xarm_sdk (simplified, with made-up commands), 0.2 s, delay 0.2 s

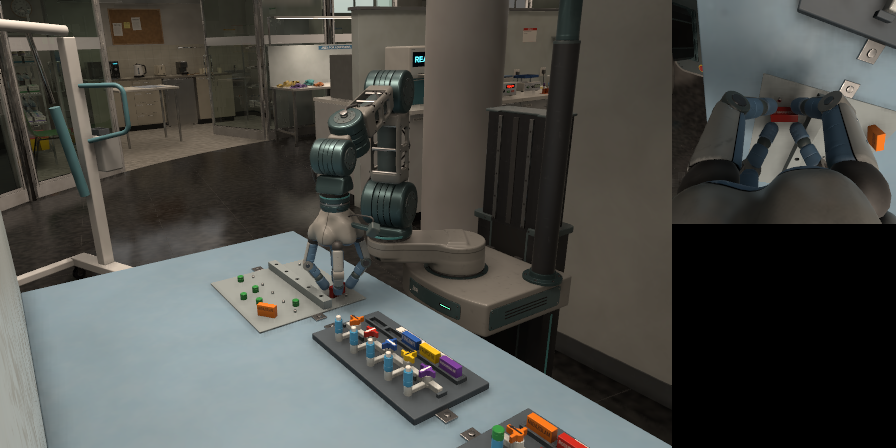R 427 43 35, 0 -1 -100, 89 -46 0, 32, tips 0 -25 157, 26 0 157, 0 25 157, -25 0 158. Base. Camera 928 916 502, -47 -82 -32, -86 51 -3
arm.set_servo_cartesian([427.2, 42.6, 34.6, -180.0, 0.4, 62.9])
arm.set_gripper_position(167)
arm.move_thumb(0.0, -25.4, 157.3)
arm.move_index(25.6, 0.0, 157.5)
arm.move_middle(0.0, 25.1, 157.4)
arm.move_ring(-24.9, 0.0, 157.7)
base.move(0.0, 0.0, 0.0)

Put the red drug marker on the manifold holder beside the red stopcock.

arm.set_servo_cartesian([427.5, 42.7, 32.8, -180.0, 0.3, 62.9])
arm.set_gripper_position(86)
arm.move_thumb(0.0, -18.2, 157.4)
arm.move_index(17.0, 0.0, 157.6)
arm.move_middle(0.0, 16.5, 157.5)
arm.move_ring(-17.0, 0.0, 157.7)
